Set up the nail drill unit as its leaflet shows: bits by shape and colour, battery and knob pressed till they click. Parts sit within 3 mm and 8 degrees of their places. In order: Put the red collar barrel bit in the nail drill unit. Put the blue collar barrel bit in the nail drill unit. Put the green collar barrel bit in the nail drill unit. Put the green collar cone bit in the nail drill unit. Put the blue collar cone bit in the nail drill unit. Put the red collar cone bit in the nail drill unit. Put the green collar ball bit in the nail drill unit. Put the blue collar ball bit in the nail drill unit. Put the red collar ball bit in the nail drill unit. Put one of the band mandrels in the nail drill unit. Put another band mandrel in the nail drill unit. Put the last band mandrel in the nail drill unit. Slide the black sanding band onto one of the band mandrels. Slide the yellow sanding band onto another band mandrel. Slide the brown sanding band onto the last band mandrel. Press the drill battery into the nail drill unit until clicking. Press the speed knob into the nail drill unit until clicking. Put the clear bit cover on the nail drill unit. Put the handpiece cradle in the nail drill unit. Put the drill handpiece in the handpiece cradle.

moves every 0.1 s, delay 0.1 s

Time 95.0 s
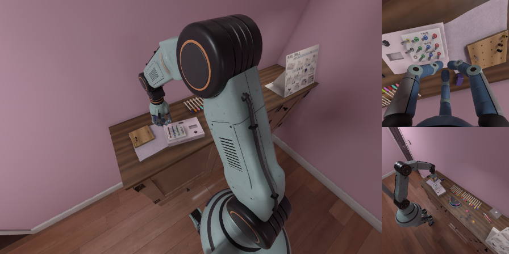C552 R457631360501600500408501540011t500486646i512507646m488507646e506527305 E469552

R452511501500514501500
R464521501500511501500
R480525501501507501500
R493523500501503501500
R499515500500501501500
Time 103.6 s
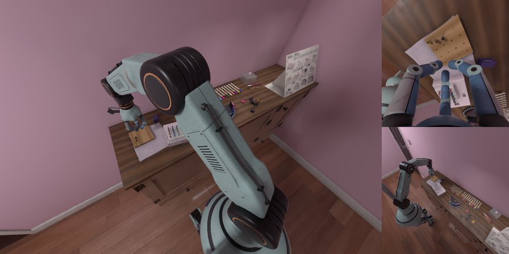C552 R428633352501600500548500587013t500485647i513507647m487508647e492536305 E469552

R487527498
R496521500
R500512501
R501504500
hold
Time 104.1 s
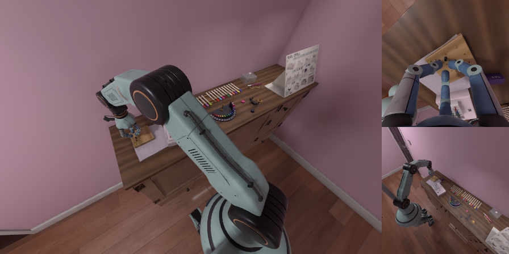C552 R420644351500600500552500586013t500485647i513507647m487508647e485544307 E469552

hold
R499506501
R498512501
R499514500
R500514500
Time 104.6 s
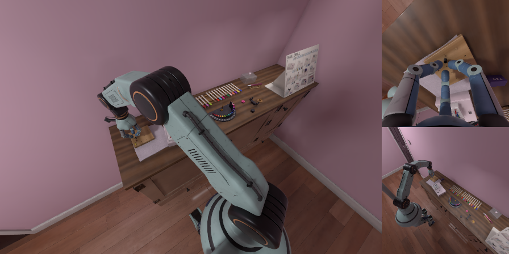C552 R420647351500600500552500586013t500485647i513507647m487508647e484545307 E469552

R500513500
R500511500
R500506500
hold
hold
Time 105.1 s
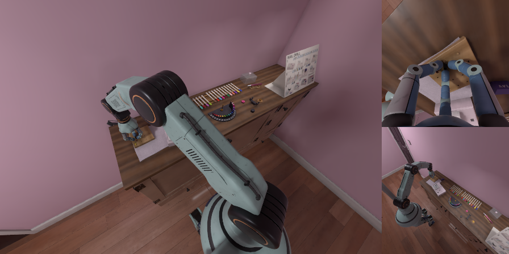C552 R420653351500600500552500586013t500485647i513507647m487508647e483548308 E469552

hold
Rt500506500i496497500m504497500
hold
Rt500506500i495497500m505497500
Rt500506500i495497500m505497500
Rt500503498i497499498m504498498
Rt500506496i493496495m508496495
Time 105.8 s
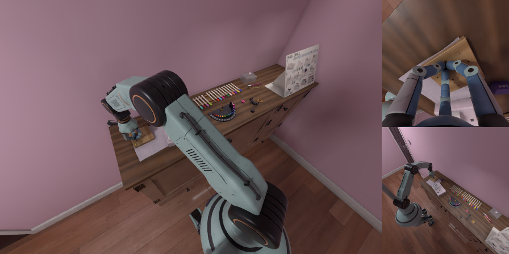C552 R420653351500600500552500586004t500491648i510505648m490505648e483548308 E469552

Rt500508494i489494492m512493492
Rt500509495i488494493
R500495500t500508496
R500487500
R500476500i489494494
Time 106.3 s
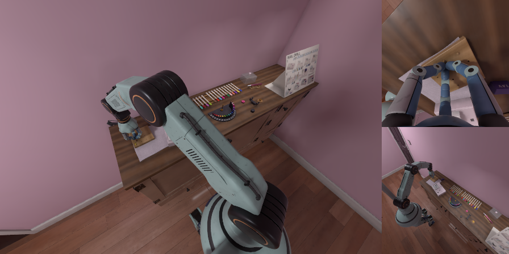C552 R420652351500600500552500586003t500492646i509505646m491505647e483548308 E469552

R500464500500499500500
R506456500500497500500
R516454502500495500500
R531464504500494500500
R548481506500493499500
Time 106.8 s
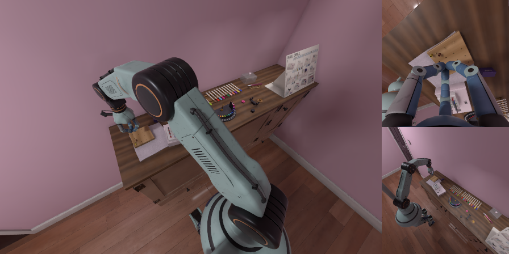C552 R423633351499600500548500588003t500492646i509504646m491505647e490538305 E469552

R558493506500492499500
R560496506500491499500
R560497507500491499500
R560497507499491499500
R560497507499492499500
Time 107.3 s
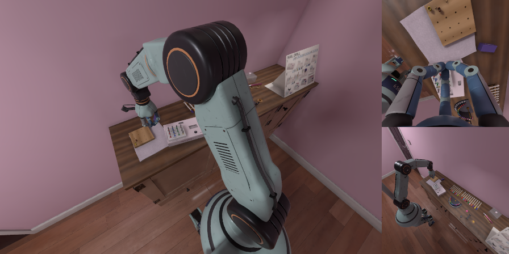C552 R452627355499600501534500594003t500492646i509504646m491505647e508524301 E469552

R559496507500493499500
R556499506500493499500
R548505505500494499500
R533511504500497499500
R516516503500499499500
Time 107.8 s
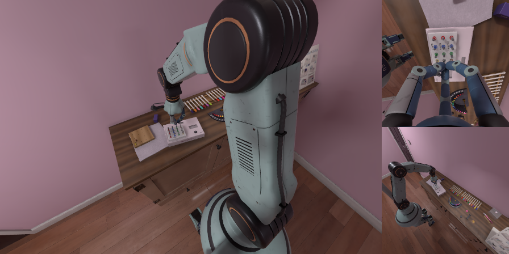C552 R484627359499600500520500598003t500492646i509504646m491505647e523516297 E469552

R505515501500499499500
R501508500
hold
hold
Ri489496494m512494492
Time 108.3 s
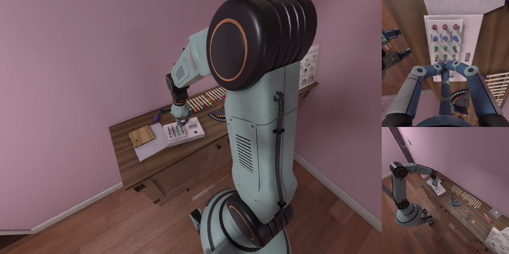C552 R487632359500600500519500598003t500492646i509504646m491505647e522517299 E469552

R500501500
R500503500
R500505500
R501506499
R501506499
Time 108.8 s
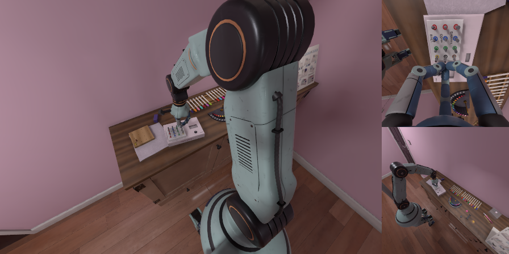C552 R487633359500600500519500598002t500492646i508505646m491505646e522518300 E469552

R500505500
R500504500i490494494m511494493
R500504500
R500504500
R500504500
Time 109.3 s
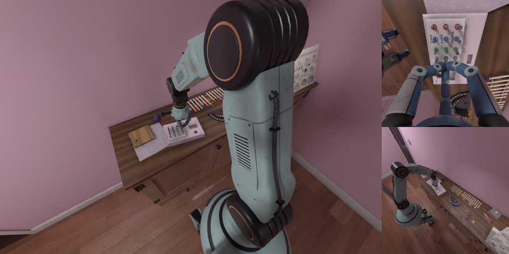C552 R487636359500600500519500598003t500492646i509505646m491505646e521518301 E469552

R500504500
R500505500
R499505500
R499504501
R499504501
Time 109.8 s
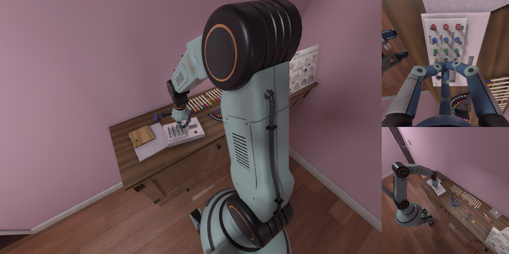C552 R487638359500600500519500598003t500492646i509505646m491505646e520519302 E469552

R500504500
R500503500
R500502500
hold
hold
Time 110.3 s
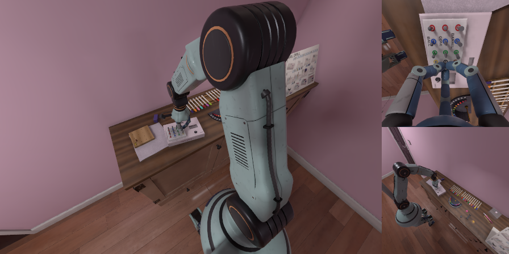C552 R487640359500600500519500598003t500492646i509505646m491505646e520520303 E469552

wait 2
Rt500507497i491495495m509495495
Rt500503499i496498498m504498498
Rt500499500i501500500m499500500
Rt500497500i502502500m498501500
Rt500496500i503502500m497502500
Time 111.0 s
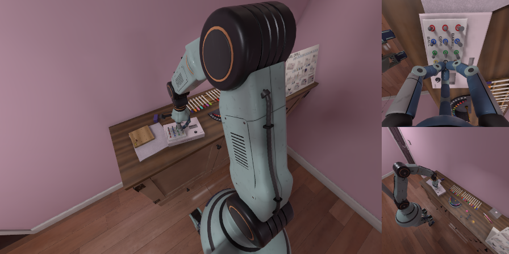C552 R487640359500600500519500598005t500490647i510505647m490505647e520520303 E469552

Ri503502500
Rt500497500i502501500
hold
R500499500
R500491500t500499500
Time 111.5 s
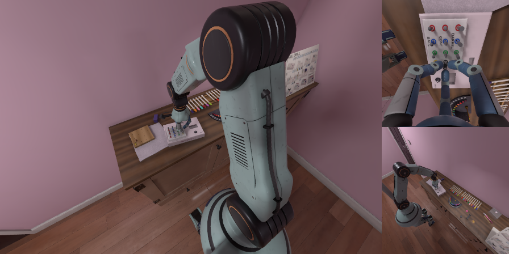C552 R487640359500600500519500598012t500486647i513507646m488507646e520520303 E469552

R499481500i500501500
R487476496500497500500
R472477492500492500500
R457486488500488500500
R446496485500485500500
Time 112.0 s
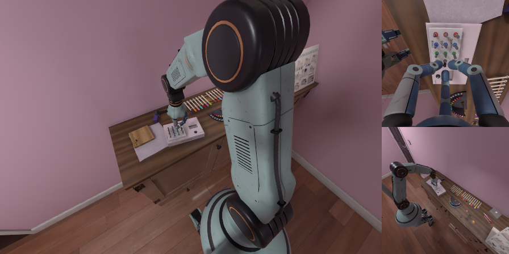C552 R479630357500600500511500599013t500485647i512508646m487507646e518518298 E469552

R442502484500483500500
R441504484500482500500
R441504484500481501500
R441504483499480501500
R441504483499481501500
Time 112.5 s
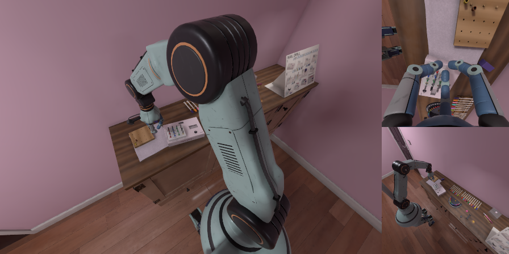C552 R448631348500600500478500598013t500485647i513508646m487507646e503525299 E469552

R442505484500483500500
R453514487500486501500
R467526490500489501500
R484528496500494501500
R495524499500497501500
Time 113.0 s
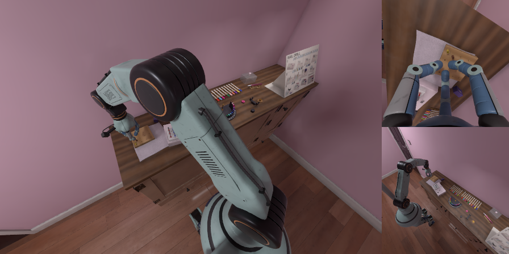C552 R424637341501600500454500589013t500485647i513508647m487507646e490535300 E469552

R500514500
hold
R500501500
hold
hold
R500505499
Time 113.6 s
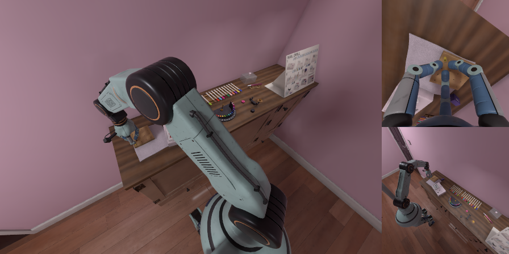C552 R423644340500600500452500588013t500485647i513508647m487507646e487538301 E469552

R500510499
R499513499
R499514500
R500513500
R500512500
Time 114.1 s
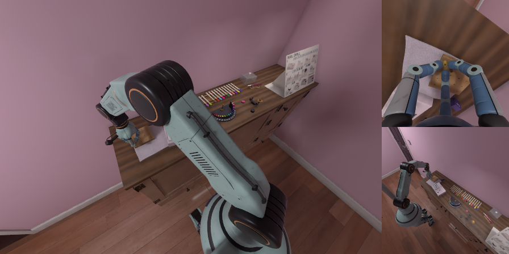C552 R422649340500600500452500588013t500485647i513508647m487507646e486540302 E469552

R500508500
hold
hold
Rt500504500i497498500m503498500
Rt500505500i496497500m504498500
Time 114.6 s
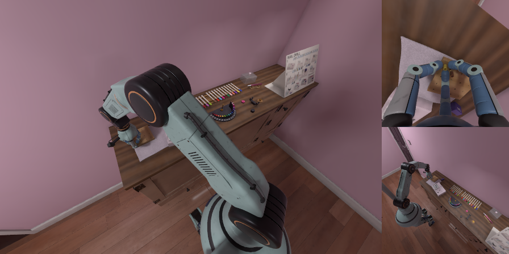C552 R423653340500600500452500588012t500486647i512508647m488507646e485542303 E469552

Rt500505500m504498500
Rt500505500i496497500m504498500
Rt500501500i499499500m501500500
Rt500504498i495497497m505497497
Rt500507496i491495494m509494494
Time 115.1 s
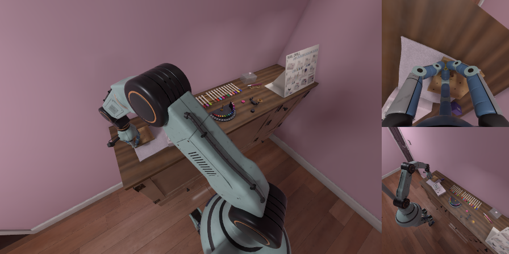C552 R423653340500600500452500588005t500490648i510506647m490506647e485542303 E469552

Rt500509495i488494493m511493493
R500499500i489494493
R500493500i490494494
R500484500
R500472500
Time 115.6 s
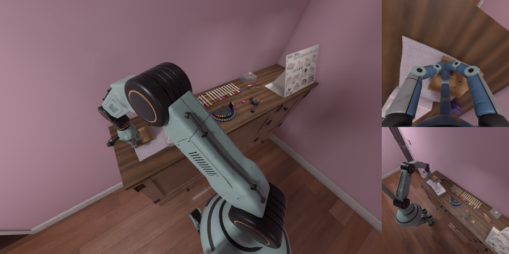C552 R423649340500600500452500588003t500491646i508505646m491505646e486540302 E469552

R501461500500501500500
R508455501500502500500
R519456503500503500500
R536468507500503499500
R551485510499504499500
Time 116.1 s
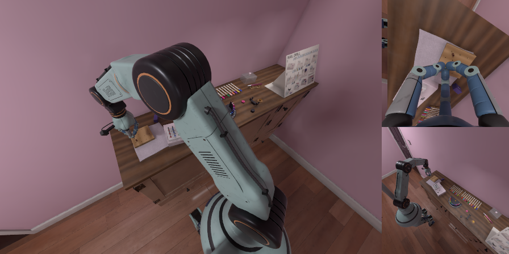C552 R428629341499600501455499589003t500491646i508505646m491505646e494531299 E469552

R558495512499504500500
R560497512500504500500
R559497511500504499500
R559497511500504499500
R559497512500504499500
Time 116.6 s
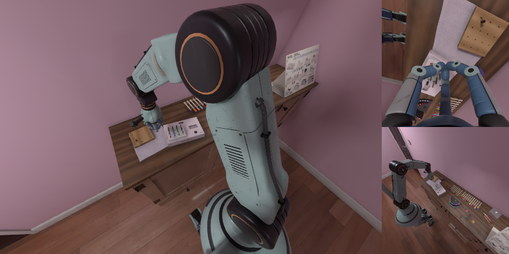C552 R463626348499600500462499593003t500491646i508505646m491505646e515518295 E469552

R559497512500504499500
R552501510500503499500
R545506509500503499500
R528512506
R513517503
